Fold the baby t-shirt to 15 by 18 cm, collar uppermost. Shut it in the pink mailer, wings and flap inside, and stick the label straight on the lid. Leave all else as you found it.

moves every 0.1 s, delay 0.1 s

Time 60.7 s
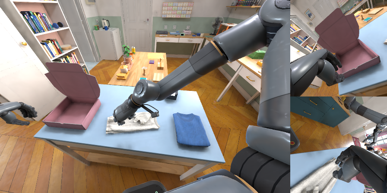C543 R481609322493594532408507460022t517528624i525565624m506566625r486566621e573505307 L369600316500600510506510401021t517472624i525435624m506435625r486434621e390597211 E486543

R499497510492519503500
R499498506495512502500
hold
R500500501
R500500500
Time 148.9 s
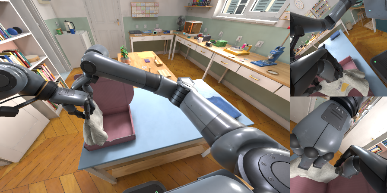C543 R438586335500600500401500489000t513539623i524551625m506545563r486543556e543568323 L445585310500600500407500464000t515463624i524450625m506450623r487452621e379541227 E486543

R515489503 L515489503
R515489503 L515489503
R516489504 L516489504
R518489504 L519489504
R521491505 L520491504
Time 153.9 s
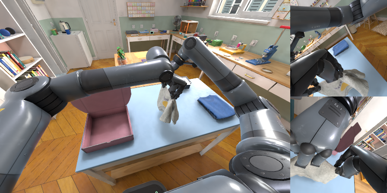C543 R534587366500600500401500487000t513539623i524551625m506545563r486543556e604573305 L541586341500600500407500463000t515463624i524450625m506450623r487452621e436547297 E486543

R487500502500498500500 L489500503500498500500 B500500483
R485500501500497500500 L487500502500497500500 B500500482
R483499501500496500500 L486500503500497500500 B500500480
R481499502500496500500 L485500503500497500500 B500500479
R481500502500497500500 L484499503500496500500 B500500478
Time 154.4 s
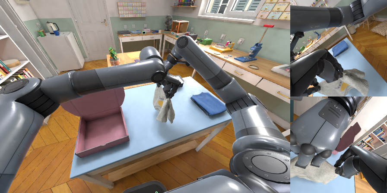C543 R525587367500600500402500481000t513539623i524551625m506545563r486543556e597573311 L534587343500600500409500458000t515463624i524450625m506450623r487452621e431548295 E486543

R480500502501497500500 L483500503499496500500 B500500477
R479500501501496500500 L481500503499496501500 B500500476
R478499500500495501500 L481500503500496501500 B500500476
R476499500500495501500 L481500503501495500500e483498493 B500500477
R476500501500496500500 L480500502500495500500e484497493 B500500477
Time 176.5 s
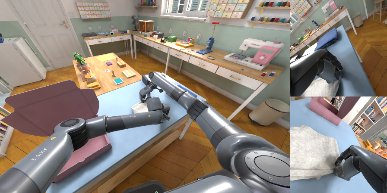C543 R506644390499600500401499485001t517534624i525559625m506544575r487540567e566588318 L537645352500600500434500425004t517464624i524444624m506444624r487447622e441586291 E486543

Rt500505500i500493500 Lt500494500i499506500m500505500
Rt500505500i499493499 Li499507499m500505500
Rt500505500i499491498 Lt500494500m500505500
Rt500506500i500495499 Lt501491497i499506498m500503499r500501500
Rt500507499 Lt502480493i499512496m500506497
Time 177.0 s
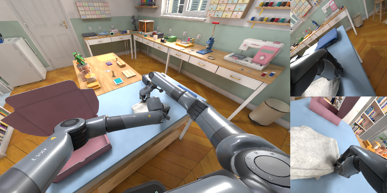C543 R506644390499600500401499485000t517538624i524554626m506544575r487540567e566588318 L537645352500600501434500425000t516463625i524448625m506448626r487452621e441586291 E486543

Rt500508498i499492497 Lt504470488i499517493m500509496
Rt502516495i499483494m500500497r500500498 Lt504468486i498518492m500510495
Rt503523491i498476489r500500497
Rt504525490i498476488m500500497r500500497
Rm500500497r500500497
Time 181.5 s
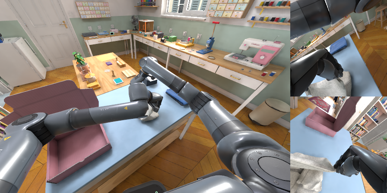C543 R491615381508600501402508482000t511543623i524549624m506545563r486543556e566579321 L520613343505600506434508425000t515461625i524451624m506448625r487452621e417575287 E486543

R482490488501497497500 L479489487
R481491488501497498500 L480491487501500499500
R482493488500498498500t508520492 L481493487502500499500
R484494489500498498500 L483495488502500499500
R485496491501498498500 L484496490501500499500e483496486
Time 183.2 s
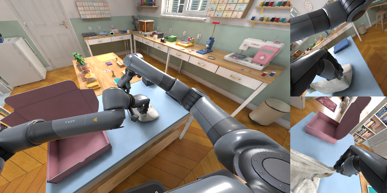C543 R476609371514599504404515475000t511544623i524548624m506545563r486543556e557576323 L503606332510599511435515426000t515461624i524451624m506448625r487452621e399573274 E486543

R491501490500499499500 L488502495
R491502489 L487503495
R490502489 L486504494
R490504488500499500500 L486505494
R489504487 L485506494
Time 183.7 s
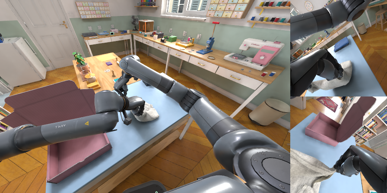C543 R472610366515599504405516474000t511544623i524548624m506545563r486543556e556577322 L497608329510599511435515426000t515461624i524451624m506448625r487452621e394573268 E486543

R488505486500499500500 L484507493
R488507485500499499500 L483507494
R489508484500498499500 L483508494
R489508484 L482509494
R489509484500498501500 L482510494499501501500
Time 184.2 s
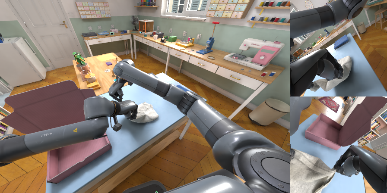C543 R466613359516599505406517472000t511544623i524548624m506545563r486543556e553580321 L488611326510599511435515426000t515461624i524451624m506448625r487452621e388573259 E486543

R488510483500497501500 L482511494499502501500
R489512483499496502500 L482514494499502501500
R489514482499496502500 L482516495498502502500
R489516482499496502500 L482517496498502502500
R490517483499496503500 L483517496498503502500
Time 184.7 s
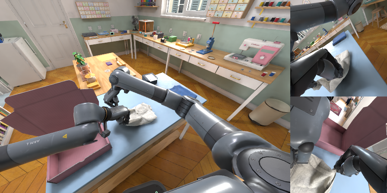C543 R459619349514599505407514466000t511544623i524548624m506545563r486543556e552585319 L478618323508599509432512427000t515461624i524451624m506448625r487452621e383570250 E486543

R491517485499496503500 L485518496498503502500
R493516488499496502500 L488517496498502502500e497496494
R494516490499497502500 L491516496498502502500e498498496
R495515492499498502500 L492515497e499499497
R495514494500499502500 L493515497499501501500e500502497
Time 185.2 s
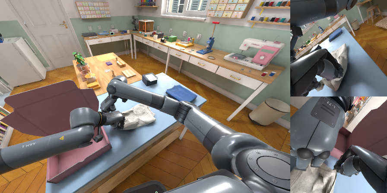C543 R455628342509600503409510459000t511544623i524547624m506545563r486543556e550590317 L470627320505600505429507430000t515461624i524451624m506448625r487452621e381568245 E486543

R495514496500499502500 L494514497499501502500e500503498
R496513497499499502500 L495513497499501501500
R497511497499499502500 L497512498499501501500
R497510498 L498511498499501501500
R498510499500499501500 L498509498499501501500
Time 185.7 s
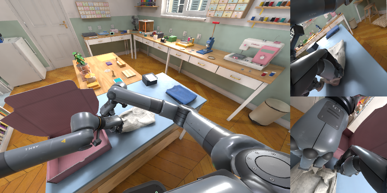C543 R452635339505600503410506457000t511544623i523547624m506545563r486543556e550593315 L467635319503600503427504431000t515461624i524451624m506448625r487452621e381569244 E486543

R499507499 L498506499
R499503500 L500503500
hold
hold
hold
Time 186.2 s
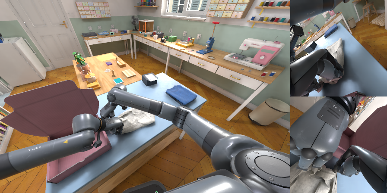C543 R451639339505600502410505457000t511545622i523547624m506545563r486543556e549594314 L466638318502600502427503432000t515461624i524451624m506448625r487452621e381571244 E486543

R500497502500501500500t508519493 L501497498
R499494504 L503494496
R498493506500502500500 L505493495
R497493507 L506493494
R497494508500502500500 L507495493
R497496508500502500500 L507496492
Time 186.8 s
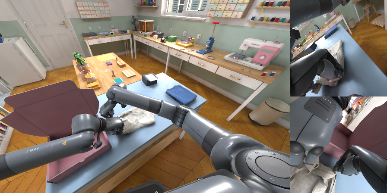C543 R450636341505600502409505459000t510547622i523544623m506546563r486543556e548593315 L468636317502600502427503432000t515461624i524451624m506448625r487452621e381570243 E486543

R496498508500503501500 L507498492
R495500509499503502500 L507500492499500501500
R496503508499502502500 L506503492
R496505508500502502500 L506505492499500501500
R496507507500502502500 L505507492
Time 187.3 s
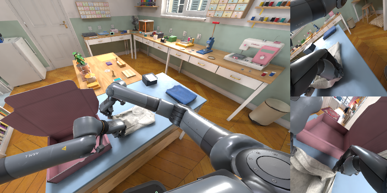C543 R448635346503600501407503462000t510548622i523543622m506546563r486543556e545592315 L472634313502600502427502432000t515461624i524451624m506448625r487452621e381572243 E486543

R496507506500502501500 L505508493499500501500
R496508505500502501500 L504508494
R497507504 L503507496
R499504502
R499501500500500501500 L501501499
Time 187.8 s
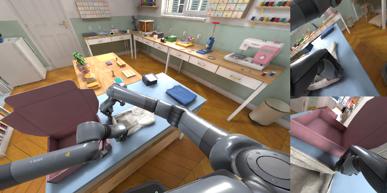C543 R446639349501600501406501466000t510548622i523543622m506546563r486543556e542592314 L474639309500600500427500432000t515461624i524451624m506448625r487452621e382576243 E486543

R500500500
hold
hold
hold
R502493500500500499500 L501494501
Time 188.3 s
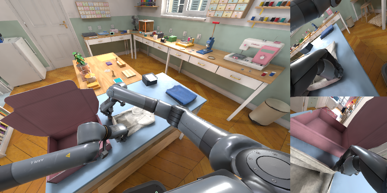C543 R446640349500600500406500466000t510548622i523543622m506546563r486543556e543592314 L475639308500600500427500432000t515461624i524451624m506448625r487452621e382576243 E486543

R505487501 L502487503501499499500
R507482502500501499500 L504482505502499499500
R509481502500501498500 L506480506502499498500
R511479503501501498500 L507479507502499498500
R513479505501501498500e512490507 L508479508502499498500
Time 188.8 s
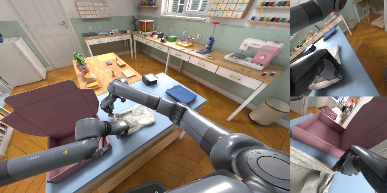C543 R449632350502600501406502467000t510548622i523543622m506546563r486543556e545590316 L477631311503600503428504431000t515461624i524451624m506448625r487452621e382574245 E486543

R514481506500502498500 L510479510502499498500
R515483507 L512482512502499498500
R517484508500501500500 L514484513501499498500
R519486510500501500500 L516485513501499499500
R521487512500502500500 L518486514501498500500
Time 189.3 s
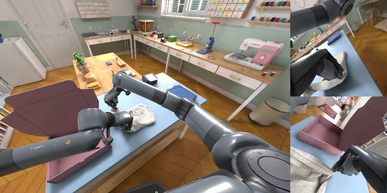C543 R458622354504600502405504469000t510548622i523543622m506546563r486543556e552587318 L483621317506600506429508430000t515461624i524451624m506448625r487452621e384573251 E486543

R521488513499502501500 L519487514e513501525
R521490513 L521489514500499499500e514502524
R521492514500501501500 L521491514501499499500e515503523
R520494514 L520493513
R518496513499501500500 L519495512
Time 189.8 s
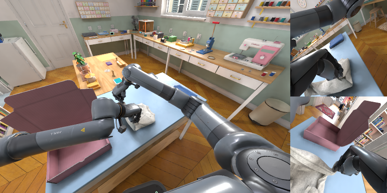C543 R468617360502600501404503472000t510548622i523543622m506546563r486543556e559585319 L493616324506600507431509428000t515461624i524451624m506448625r487452621e391575264 E486543

R516497512 L517497510500499499500
R513498510500501500500 L514498508
R508499506 L508499505
hold
hold
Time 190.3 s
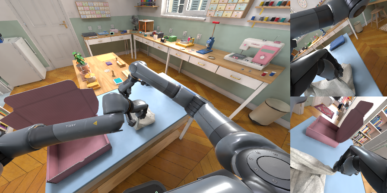C543 R476615366502600500404502473000t510548622i523543622m506546563r486543556e563584319 L501614329507600507432510427000t515461624i524451624m506448625r487452621e398576272 E486543

hold
hold
hold
R494500496 L495500496
R489501492 L489501492500500501500
R485501490500499501500 L485502489499501501500
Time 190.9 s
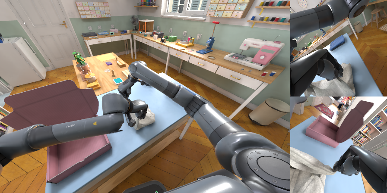C543 R475615366502600500404502473000t510548622i523543622m506546563r486543556e562584319 L500614329507600507432510427000t515461624i524451624m506448625r487452621e397576271 E486543

R483502489 L484504488
R482504488500499500500 L483505487499501501500
R481506487500498500500 L482506487499501501500
R480508487 L481509486499501501500
R480509488500499501500 L481510485499502501500
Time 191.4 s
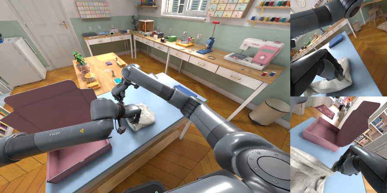C543 R466617360501600500404501471000t510548622i523543622m506546563r486543556e557585319 L491616322505600506431508428000t515461624i524451624m506448625r487452621e390574262 E486543

R480511488500498501500 L481511485499502502500
R481512488 L481512486498501502500
R481514488500499501500 L482514486498501502500
R481515489500499502500 L482516486e493507475
R483517490499499502500 L483518487499501501500e500531469
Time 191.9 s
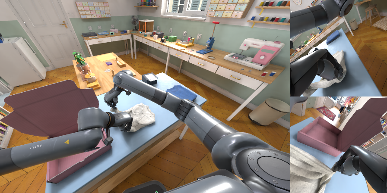C543 R455623353500600500405500469000t510548622i523543622m506546563r486543556e551588318 L481623314503600503429504430000t515461624i524451624m506448625r487452621e384572250 E486543

R485519491499498501500 L484520488498501502500e504539468
R487520493500498501500 L487521490498501502500e503525476
R490520495 L490520492499501502500e500509484
R493520496500500502500 L493519495499501502500
R496518497 L495518497498501502500
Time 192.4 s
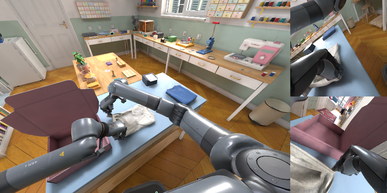C543 R447634349498600499406498466000t510548622i523543622m506546563r486543556e545591315 L473633308501600501427501431000t515461624i524451624m506448625r487452621e384585236 E486543

R498516498500500502500 L497517498498500502500
R499514499 L499514499
R500508500500500501500 L500509499
R500503500
hold
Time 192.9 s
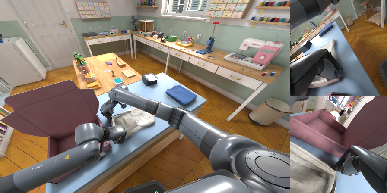C543 R445642348495600499406495466000t510548622i523543622m506546563r486543556e544595313 L471642307498600498427497432000t515461624i524452624m506448625r487452621e385587235 E486543

hold
Lm500510495
Rt508508497i500493496m500498502r500499502 Lt504478491i499509496m500505497r500496501
Rt505493501i501510502m500500504r500498506 Lt503496497i501495500m500495499r499492500
Rt503481501i502524504m500498510r500499507 Lt502510499i501486501m500487499r498480502
Rt503478502i503526504m500499506r500500507 Lt502513500i501486500m500487500r499484501
Rt508474503i502528503m500500506r500499505 Lt500515501i502484500m500489500r499490499
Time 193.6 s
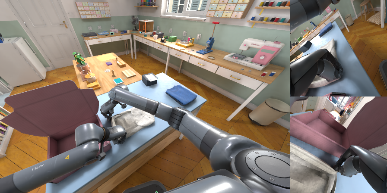C543 R445642348495600499406495466000t510547620i523545621m506545568r487541561e544595313 L471642307498600498427497432000t517460623i524447624m506442625r487444621e385587235 E486543

Rt506487501i501511500m500500504 Lt500507500i501492500m500496500
Rt503497501i500501500 Lt500502500r500499499
Rt500502500 Lm500501500
Ri500497500 Li500501500
Ri500498500
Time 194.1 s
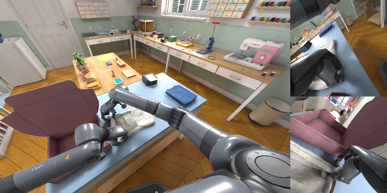C543 R445642348495600499406495466016t517524624i525568625m506544575r487540566e544595313 L471642307498600498427497432025t517474624i525433625m506433625r486433621e385587235 E486543

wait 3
R500499500 L500499500
R500494500 L500495500
R500487500500500499500 L501490499500499499500
R501482501500501499500 L502485499501497499500
R502479502500501499500 L504483499501497499500e507518492
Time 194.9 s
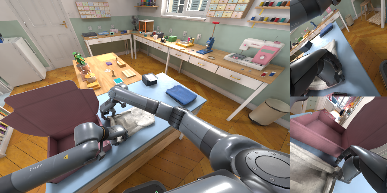C543 R445640348496600499406496466013t517526623i525567625m506544575r487540566e544594313 L471639307498600499427498431024t517473624i525434625m506433625r486433621e384586235 E486543

R502481503500501499500 L509483500502499499500e531559480
R502486503500502499500 L503487500501497499500e559586467
R502488502 L497489500500495500500e570578467
R503487503500501499500 L497490499500495500500e573557477
R507484506500502499500 L501487500501494500500e584547486
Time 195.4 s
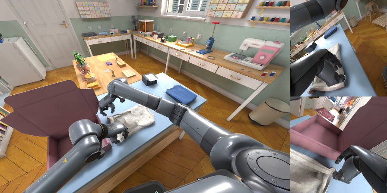C543 R446631349497600499405497469013t517526623i525567625m506544575r487540566e545591315 L474632307501600500431501428024t517473624i525434625m506433625r486433621e405614223 E486543

R510482509500503499500 L504484501501492500500e591536493
R513482510500503499500 L506482502501492500500e578520501
R514483511501503499500 L507482502501492500500e557509506
R513487511501503499500 L507484502501493500500e538504508
R511490509500502499500 L506487502501495500500e524501508
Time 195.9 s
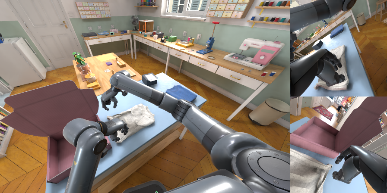C543 R452621354499600500404499473013t517526623i525567625m506544575r487540566e549587318 L476622308502600503442504419024t517473624i525434625m506433625r486433621e445630220 E486543

R507494506 L503492502501497500500e512500505
hold
hold
L500500500
hold
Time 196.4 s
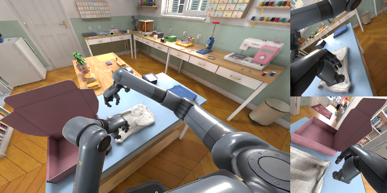C543 R455618357500600500403500475013t517526623i525567625m506544575r487540566e551586319 L477618308502600504446505416024t517473624i525434625m506433625r486433621e452630222 E486543

Rt500497501i500505501m500500503r500500501
Rt500486502i502517502m500504520r500499512
Rt500473501i503530500m500525541r500508535
Rt500467498i503531498m500549544r497541552
Rt500474496m500557528r496559542
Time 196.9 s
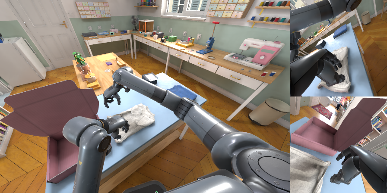C543 R455618357500600500403500475049t517507625i527589627m506555607r487541591e551586319 L477618308502600504446505416024t517473624i525434625m506433625r486433621e452630222 E486543

Rt500486497i501511497m500536509r496553519
Rm500520500r497533501
hold
Ri500500501m500501500r500505499 Li500499500
R504499501500502500500t500505502i499491502m500495500r500497499 L500499502500499500500t500506500i501494500m500494500r499494500
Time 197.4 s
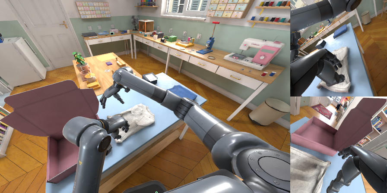C543 R455618357500600500403500475096t517487622i529606623m506606625r482605621e551586319 L477618308502600504446505416024t517473624i525434625m506433625r486433621e452630222 E486543

R511498503500505500500t500510502m500495500 L499498504499497500500t500511500i501488500m500489500r499488500e494499505
R517497505500507500500t500506502i499493501m500495500r500496500 L498497506499496500500t500516500i502484500m500484500r499487500e490499507
R520497506500507500500t500504501m500495500r500495500 L498497507500495500500t500518500i502483500m500483500r499485500e490500508
R522497506500508500500e523502499 L497497508500494500500t500518500i502482500m500482500r498482500e491500508
R524497506500510500500 L497497508500493500500t500514500i501486500m500486500r499484500e492499509
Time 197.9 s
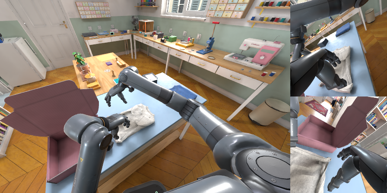C543 R463617359500600500401500485085t517495624i528596625m506598625r483598621e557588318 L476617311502600504452505412061t517492624i527415625m506415625r484416621e448630225 E486543

R525498506500511500500t500499500 L497497509500493500500e492499509
R526498506500511500500t500505501i500497500m500498500 L497498510500493500500e492499510
R527498506500511500500t500501500i500500499m500499500 L496499510499492501500e492498510
R527499505499512500500t500504501i500499500m500499500 L496499510499491501500e492498510
R527500503499513500500t500510501i500495501m500497500 L497499511500491500500e490497510
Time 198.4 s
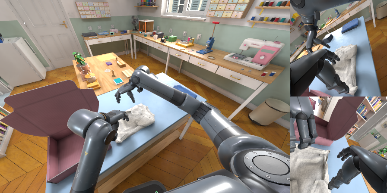C543 R477616362500600500400500506081t517498625i528595625m506596625r483597621e571590315 L474616316501600503465503406083t517503624i528404625m506404625r483403621e444630231 E486543

R527500502500513500500t500498499i500501500m500501500 L497499511500491500500e486497511
R527501501500514500500t500502500i500498500m500499500 L497499511500491500500e483496512
R526502499500514500500t500494498i500504499m500502500 L497500511500491500500e483495513
R526507497500514499500 L497500510499491500500e484494512
R528512496499514499500 L497501510499491500500e490495511
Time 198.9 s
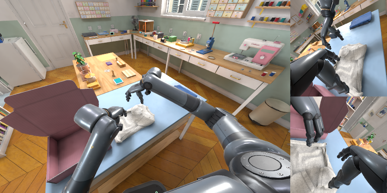C543 R491617362499600500405499532079t517499624i528594625m506595625r483597621e585592309 L473616322501600503482503402083t517503624i528404625m506403625r483403621e437627237 E486543

R527518495499514500500m500501500 L497503510499491500500
R525522495500513500500 L498504509499491500500
R520523496500513500500 L498505508500492500500
R514524497500513500500 L498505508500492501500e496497505
R508523498500510500500 L498505508499492501500e493496507
